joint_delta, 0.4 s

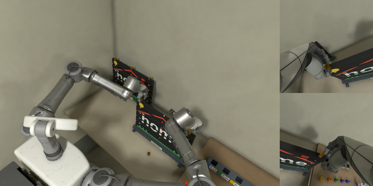R joints 90 91 -80 124 69 -77 81, 615 -402 354, 0 -1 -100, 91 -42 0, 32, tips 15 26 134, 25 75 135, 7 75 135, -11 43 71. L joints 104 38 -86 101 69 -79 94, 693 -25 329, 0 -1 -100, -100 -8 0, 28, tips 15 -29 134, 26 -73 135, 7 -73 135, -11 -43 71. Torso joints 701. Base. Camera -131 -519 1270, 62 39 -68, 56 -83 4

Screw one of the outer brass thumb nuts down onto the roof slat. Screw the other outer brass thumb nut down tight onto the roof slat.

R479515517595496573439501t500500500i500500500m500500500r500500500 L520463486465530415628501t500500500i501500500m500500500r500500500 B500500500
